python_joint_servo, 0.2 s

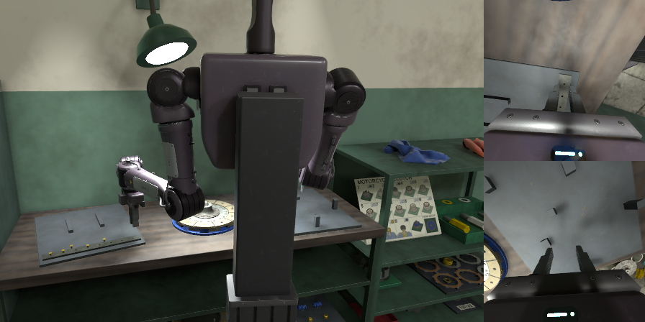R joints 22 -4 17 76 -55 -102 48, 537 -235 127, 0 0 -100, -14 -99 0, 45. L joints -6 -9 39 104 -33 -95 -70, 353 383 77, 0 0 -100, -89 -46 0, 19. Torso joints 876. Base. Camera -927 139 689, 95 -10 -29, -9 -100 3
right.servo_j([0.389, -0.066, 0.288, 1.334, -0.958, -1.777, 0.843])
right.gripper.move(0.045)
left.servo_j([-0.100, -0.151, 0.681, 1.819, -0.576, -1.660, -1.214])
left.gripper.move(0.019)
torso.move(0.876)
base.move(0.000, 0.000, 0.000)

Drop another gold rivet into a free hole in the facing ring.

left.servo_j([-0.049, -0.113, 0.810, 1.760, -0.587, -1.646, -1.291])
